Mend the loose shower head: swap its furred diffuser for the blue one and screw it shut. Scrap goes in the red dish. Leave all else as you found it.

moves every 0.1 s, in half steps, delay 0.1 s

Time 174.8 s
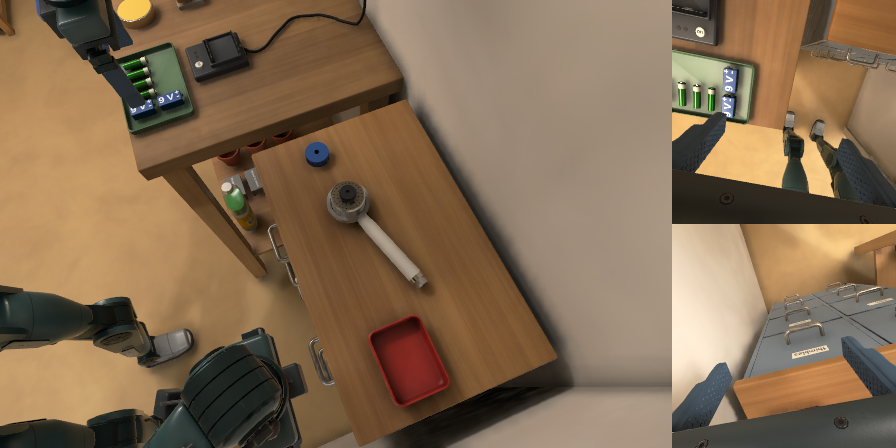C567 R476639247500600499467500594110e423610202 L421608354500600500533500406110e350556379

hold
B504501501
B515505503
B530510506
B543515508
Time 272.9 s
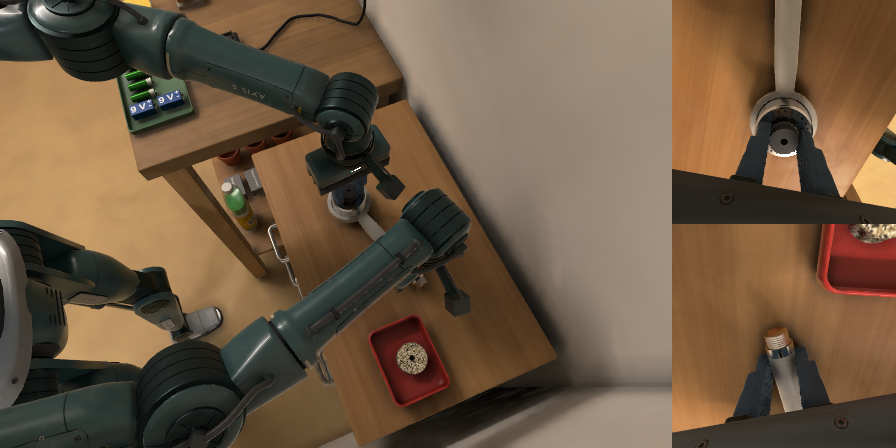C567 R523656292499600502422500438023e464594246 L499646322500600500407500463026e428576340

L500500500500602500500
L500500500498608500500
L500500500498608500500
L500500500498608500500
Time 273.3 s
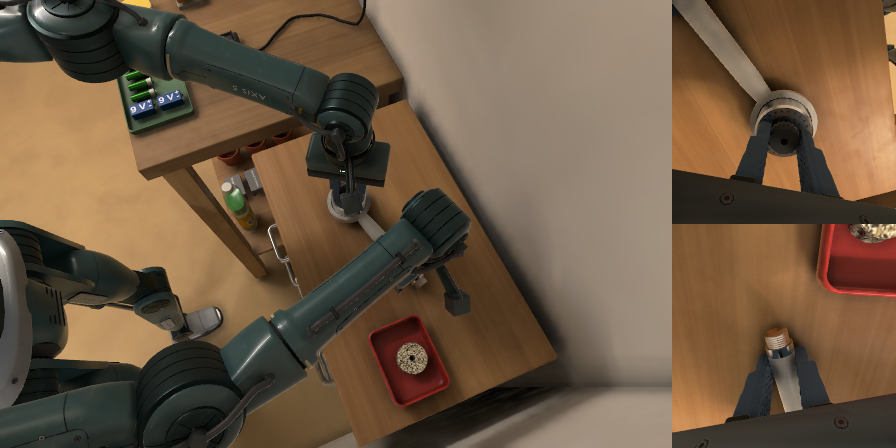C567 R523656292499600502422500438023e464594246 L499646323500600500407499538026e428576339

L500500500498608500500
L500500500498610500500
L498500500498610498500
L498500500498608498500
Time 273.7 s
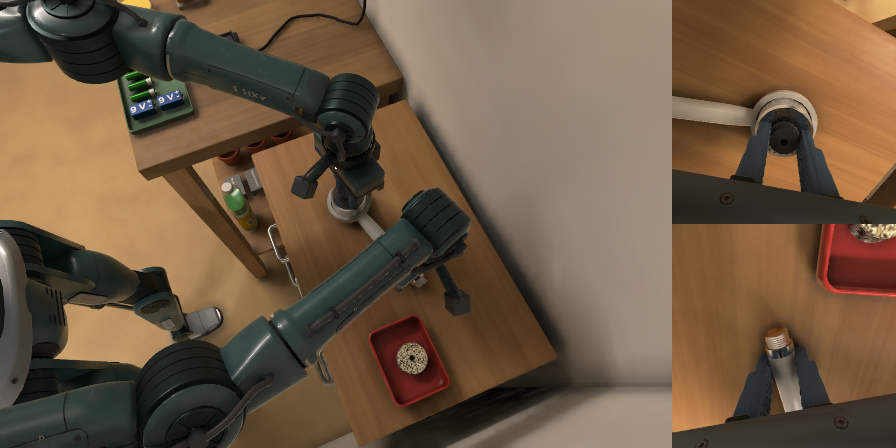C567 R523656292499600502422500438023e464594246 L499646322500600501462499593026e428576340

L500500500498608500500
L502500500498608500500
L500500500498608500500
L500500502498608500500
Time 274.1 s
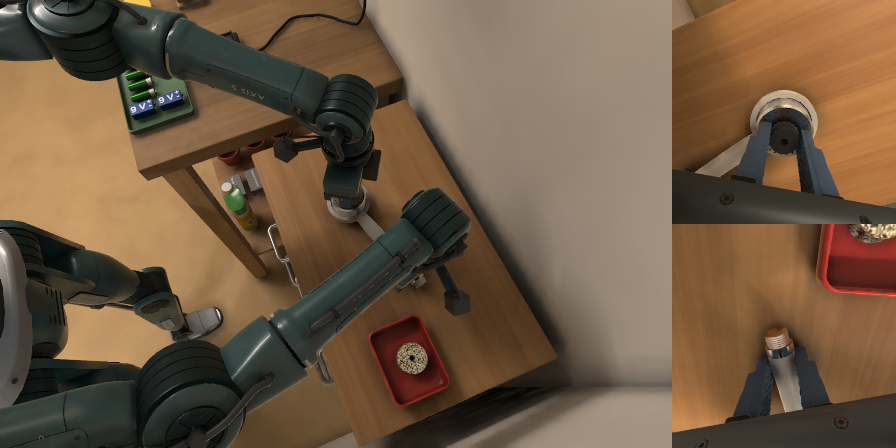C567 R523656292499600502422500438023e464594246 L499646322500600501539499592026e428576340

L500500502498608500500
L500500502498608500500
L500500500498608500500
L500500500498608500500
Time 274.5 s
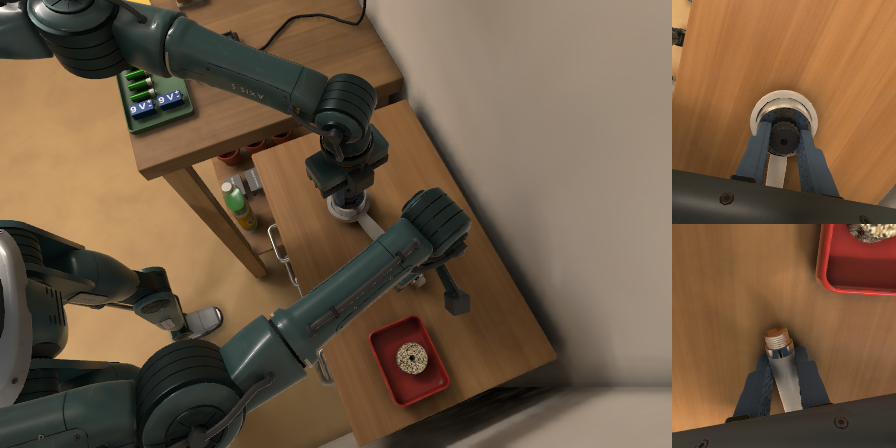C567 R523656292498600502421500438023e464594246 L499646322501600500593499537026e428576341

L500500500498608500500
L500500500500608500500
L500500500500608500500
L498500502500608500500
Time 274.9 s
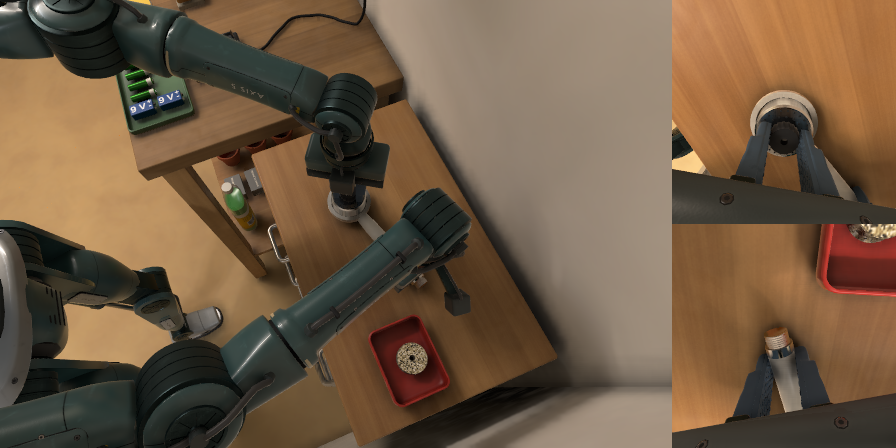C567 R523656292499600502421500438023e464594246 L499646322501600500591499460026e428576341

L498500502500610502500
L500500500500610502500
L500500500498608500500
L498500500498606500500
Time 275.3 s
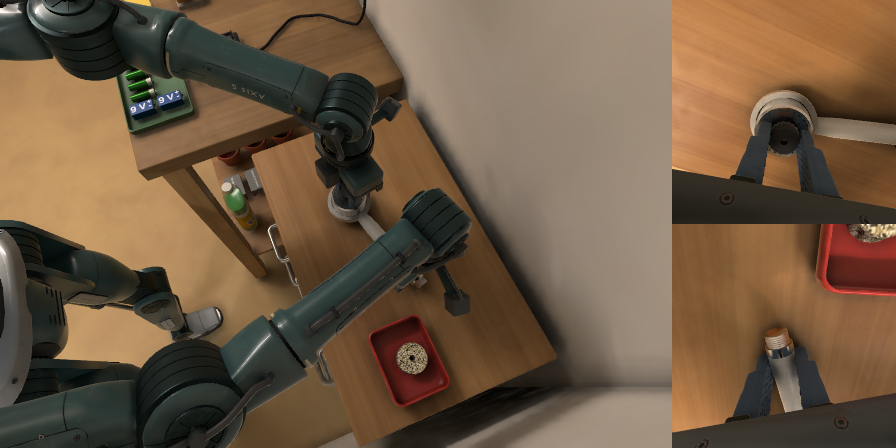C567 R523656292499600502421500438023e464594246 L499646322500600500535500406026e428576340

L498500500500572500500
L500500500500530500500
hold
hold
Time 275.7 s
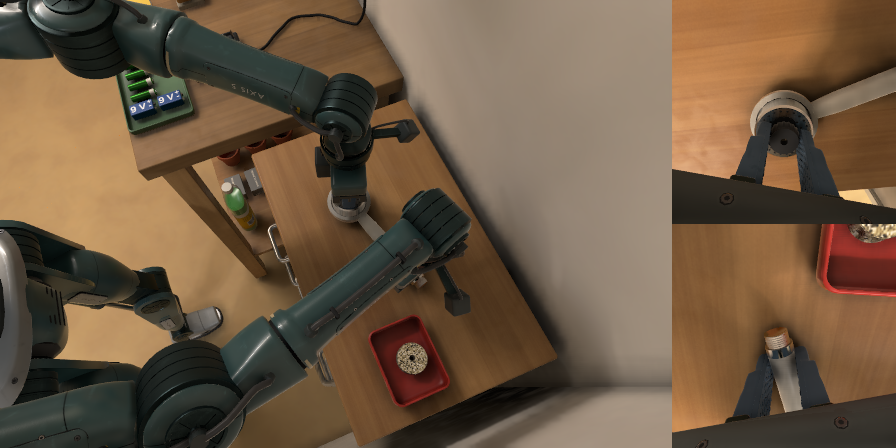C567 R523656292499600502421500438023e464594246 L499646322500600500503500400026e428576341

L500500500500500500510
hold
hold
hold
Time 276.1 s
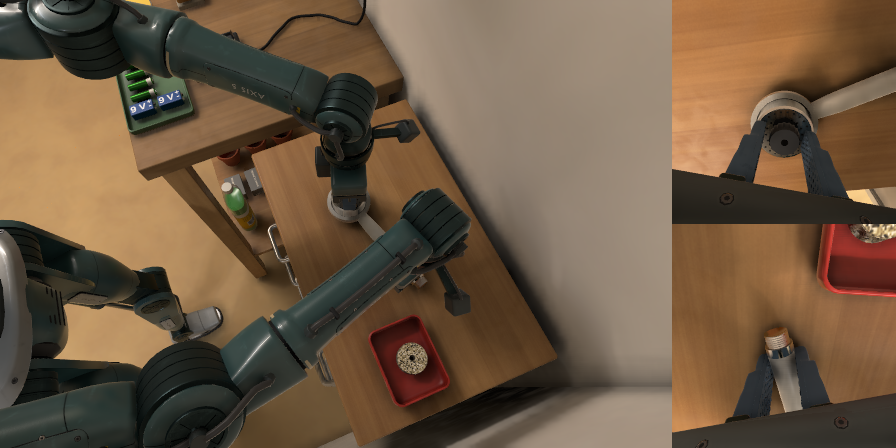C567 R523656292499600502422500438023e464594246 L499646323500600500503500400036e428576341

L500500500500498500500
L500500500500464500500
L500500500500422502500
L500500500500398502500
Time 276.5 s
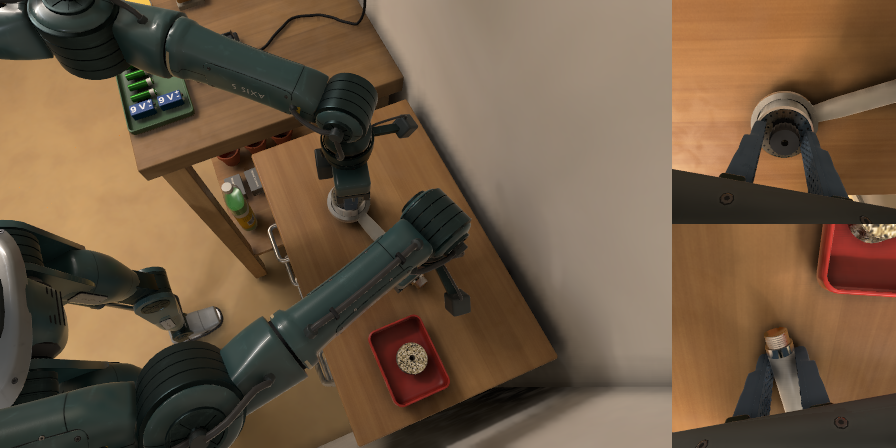C567 R523656292499600502422500438023e464594246 L499646323500600500530500405036e428576340

L498500498500394500500
L498500498502392500500
L500500502502392500500
L500500500500392500500
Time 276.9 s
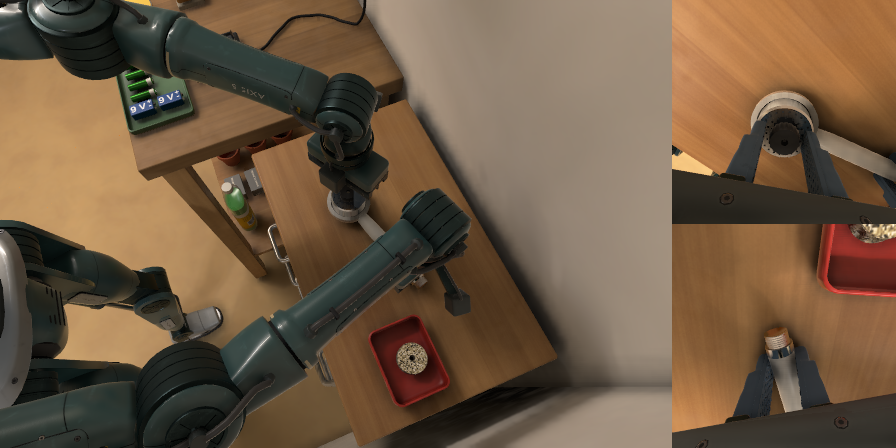C567 R523656292499600502422500438023e464594246 L499646322500600500589500454036e428576340

L500500500500392500500
L500500500500392500500
L500500500502392500500
L500500500502392500500
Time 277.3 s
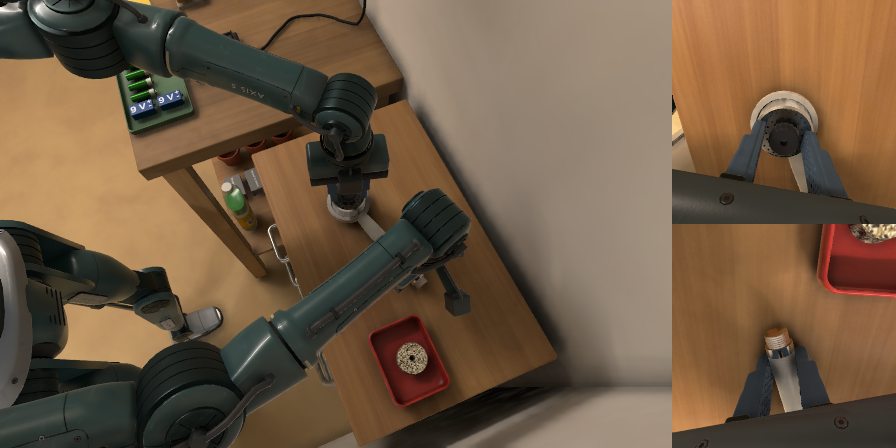C567 R523656292499600502422500438023e464594246 L499646323500600500595500531036e427576341

L500500500500392500500
L500500500500390500500
L500500500500390500500
L500500500502392502500
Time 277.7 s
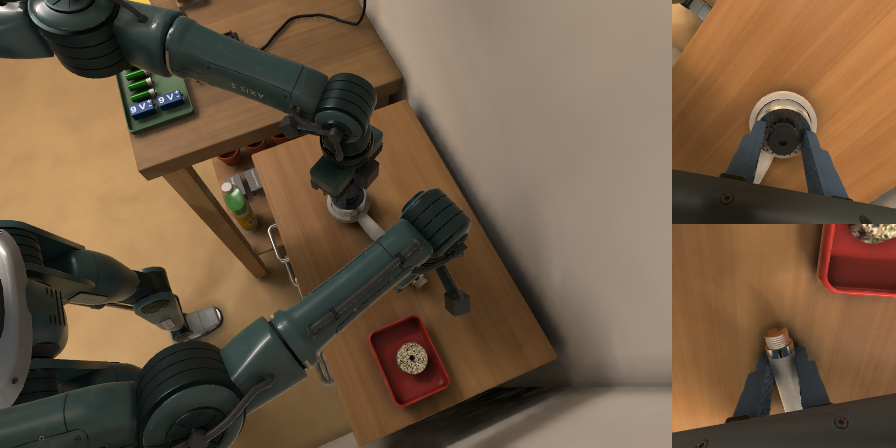C567 R523656292499600502422500438023e464594246 L499646322500600500544500590036e427576341

L500500500502392502500
L500500498500392500500
L500500500500392500500
L500500502502392500500
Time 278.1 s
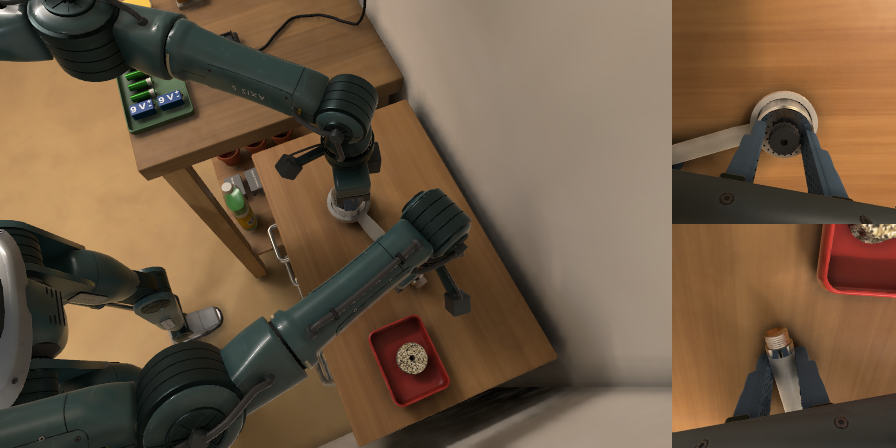C567 R523656292499600502422500438023e464594246 L499646323500600500468500595036e428576340

L500500500502392500500
L500500500502392500500
L500498500500392500500
L500498498500392500500
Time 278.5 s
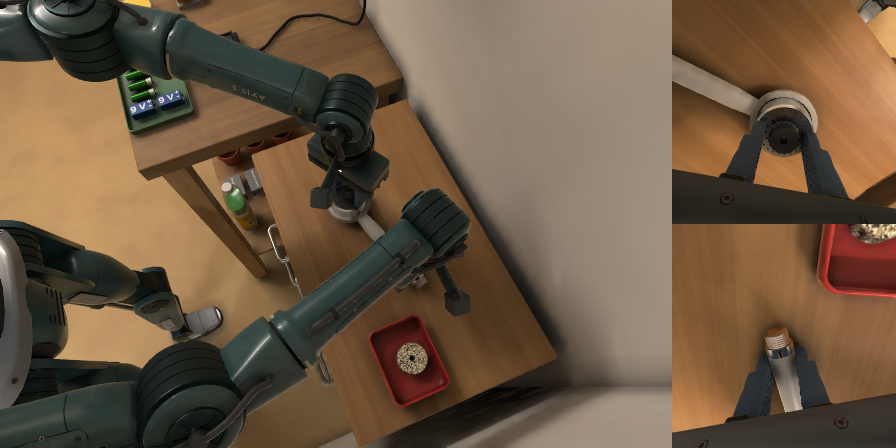C567 R523656292499600502422500438023e464594246 L499646322500600500410500544036e428576340

L500500500500392500500
L500500500500392502500
L498500500500394502500
L498500500502426500500
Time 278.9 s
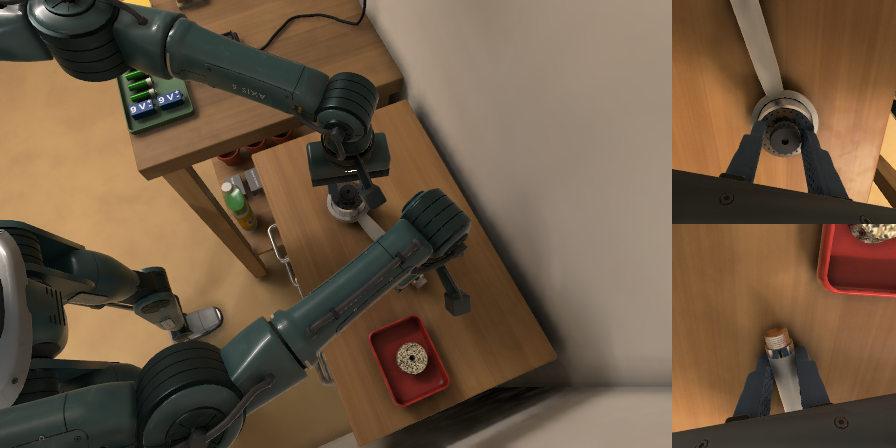C567 R523656292499600502422500438023e464594246 L499646322500600499406500467036e428576340

L500500502502468500500
hold
hold
L500500498500502500463
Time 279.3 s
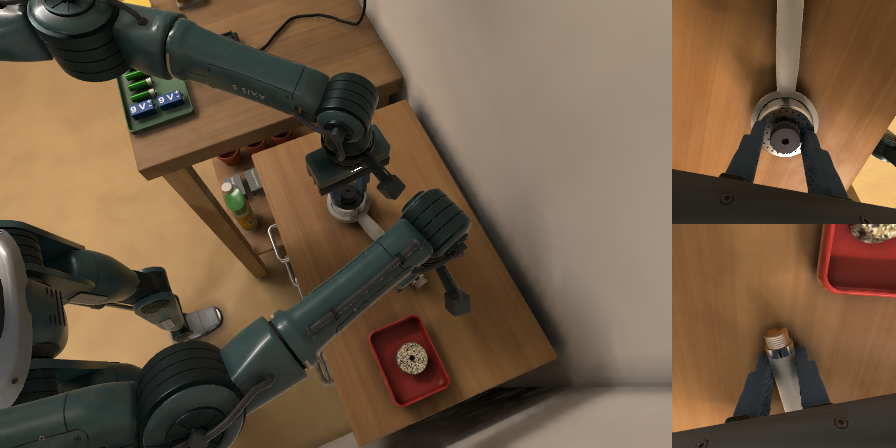C567 R523656292499600502422500438023e464594246 L499646323500600500411500454036e428576340

hold
hold
hold
L500500502500502500500
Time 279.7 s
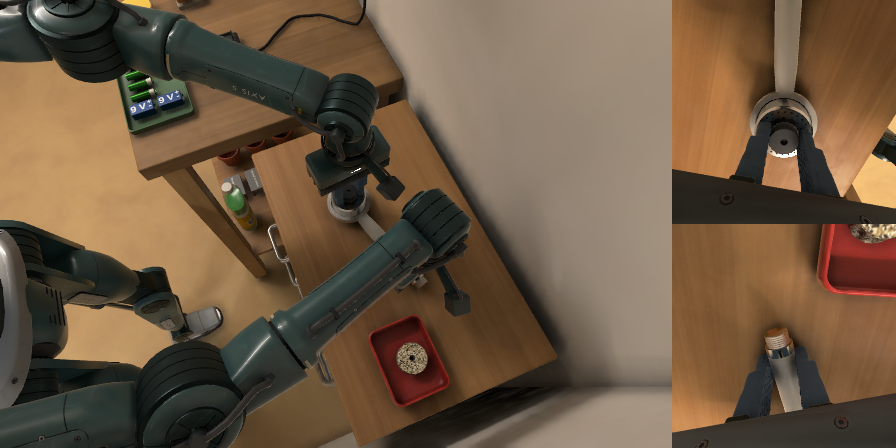C567 R523656292499600502422500438023e464594246 L499646322500600500411500455027e428576340

L500500502500536500500
L500500502498580500500
L500500500498604500500
L500500500498610500500
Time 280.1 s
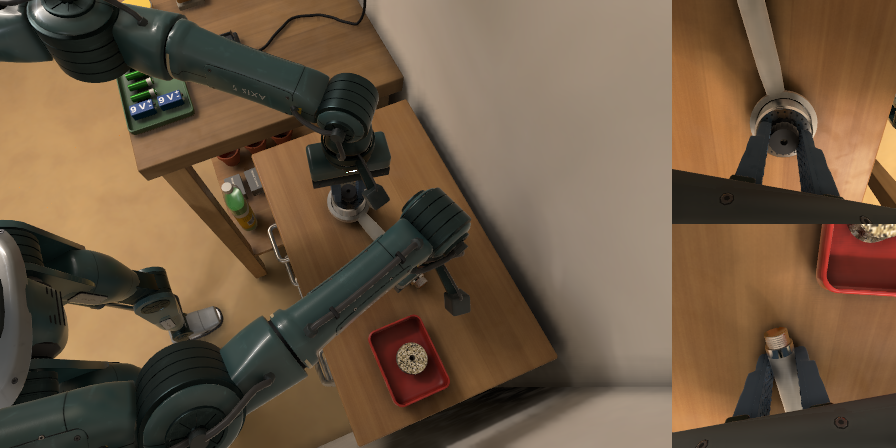C567 R523656292499600502421500438023e464594246 L499646322500600500400500500027e428576339

L500500500498612500500
L500502500498612500500
L500502500498612498500
L500502500498612498500
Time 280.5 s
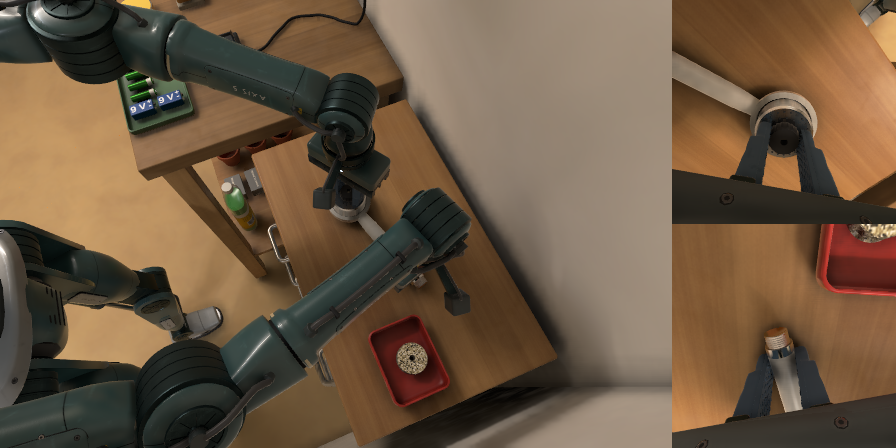C567 R523656292499600502421500438023e464594246 L499646322500600500432500573027e428576340

L500500500498612500500
L500500500498612500500
L500500500498612500500
L500500500498610500500
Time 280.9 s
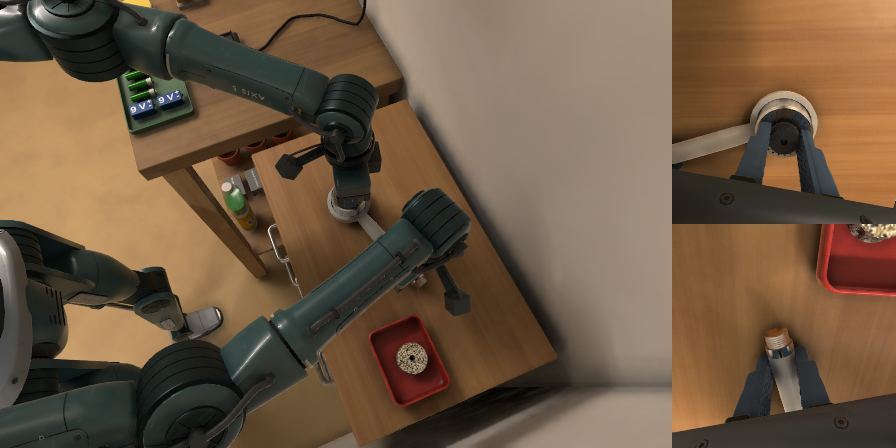C567 R523656292499600502421500438023e464594246 L499646322500600501507499600027e428576340

L500500500498610500500
L500502500498612500500
L500500500498612500500
L500500500498612500500
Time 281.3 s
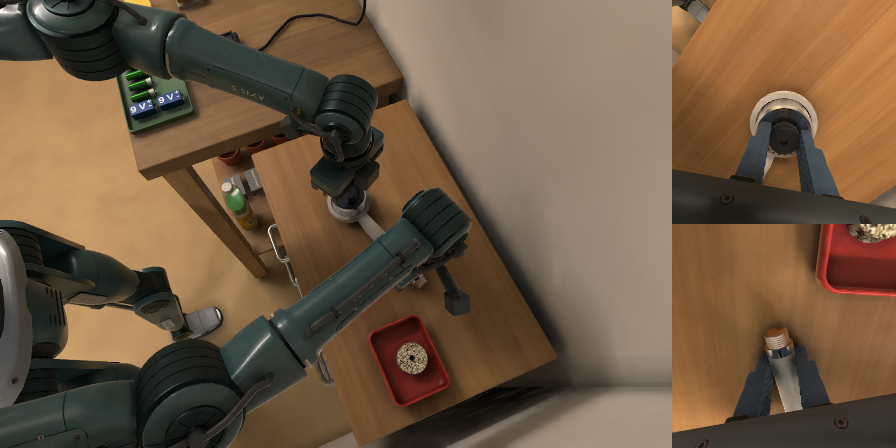C567 R523656292499600502421500438023e464594246 L499646322501600501577499563027e428576340

L500500500498612500500
L500500500498610502500
L500500500498596502500
L498500500498578502500
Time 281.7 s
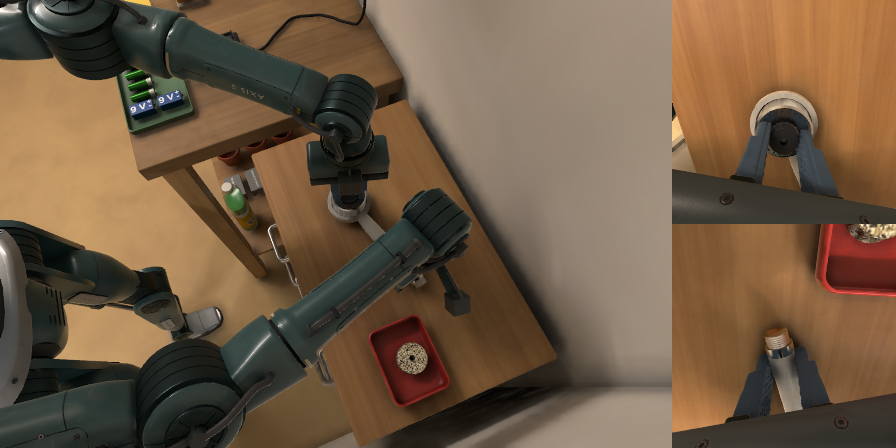C567 R523656292498600502421500439023e464593246 L499646322500600500600500491027e428576340

L498500500498562500500
L498500500500550500500
L498500500500542500500
L500500500500536502500
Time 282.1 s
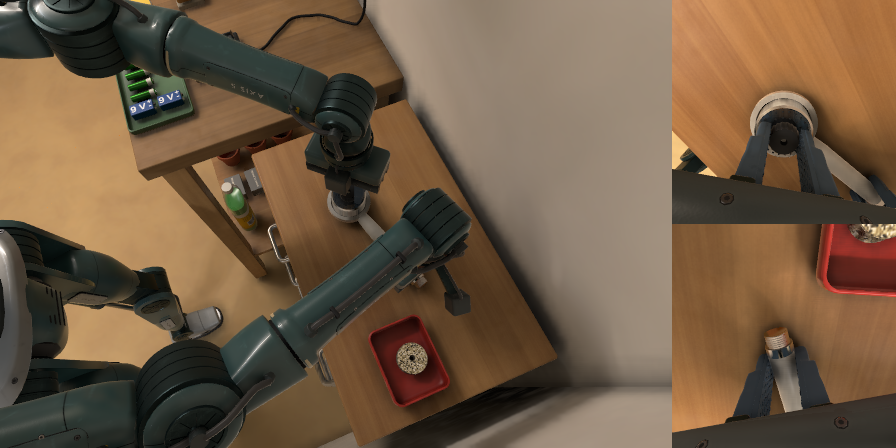C567 R523656292499600502422500438023e464594246 L499646322501600500589499454027e427576341

L500500500500532502500
L498500500500528500500
L498500500500522500500
L498500500500516500500
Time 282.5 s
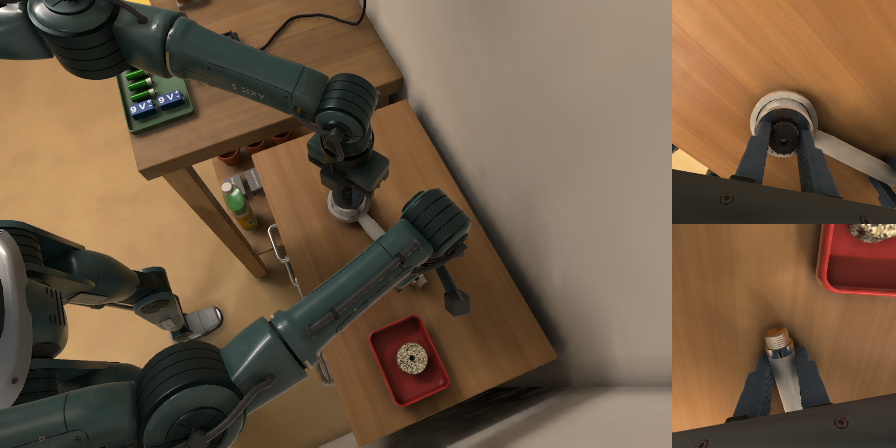C567 R523656292499600502421501438023e464594246 L499646323500600500578500438027e428576341

R500500500500500500500 L500500500500496500500
L500500500
hold
hold
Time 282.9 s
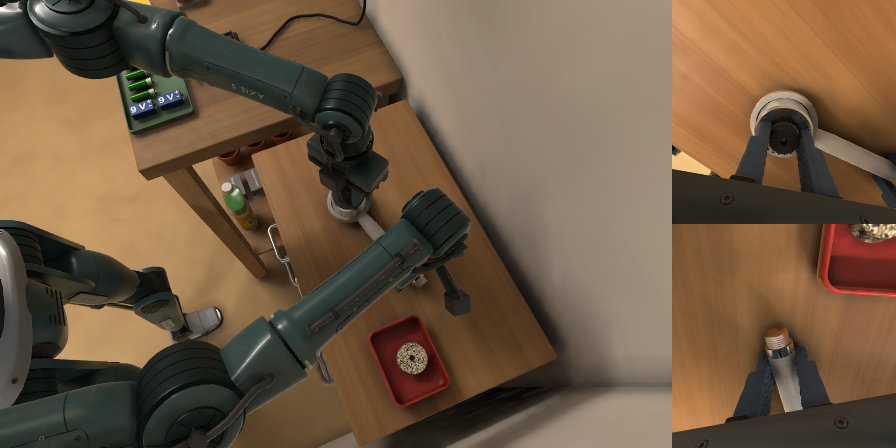C567 R523656292499600502422501438023e464594246 L499646322500600500579500438027e428576341

hold
L500500500500514500500
L500500500500528500500
L500500500500532500500
L500500500500528500500
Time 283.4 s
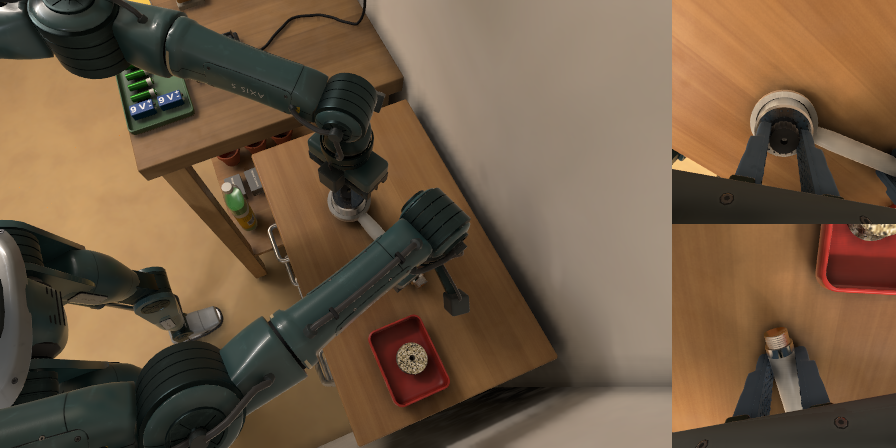C567 R523656292499600502421501439023e463594246 L499646322500600500571500429027e428576341

L500500500500518500500
hold
hold
R500500500500498500527 L500500500500502500524
